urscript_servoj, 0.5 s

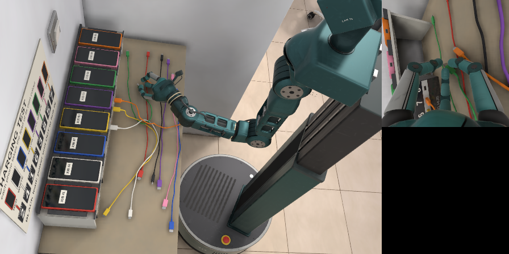R joints -14 -9 105 -93 -40 -79, 536 -24 35, 81 -24 -53, -42 40 -82, 14, tips 0 -15 153, 13 8 152, -13 8 153. Torso joints 663. Base. Camera 205 733 1228, 7 -49 -87, -89 -41 17
servoj([-0.2428, -0.1556, 1.8392, -1.6205, -0.6939, -1.3762])
rq_move(231)
set_thumb([0.000, -0.015, 0.153])
set_index([0.013, 0.008, 0.152])
set_middle([-0.013, 0.008, 0.153])
set_torso([0.663])
set_base([0.000, 0.000, 0.0000])

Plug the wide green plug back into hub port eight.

servoj([-0.2536, -0.1461, 1.8080, -1.6443, -0.7061, -1.3477])
set_base([0.000, 0.000, -0.0002])
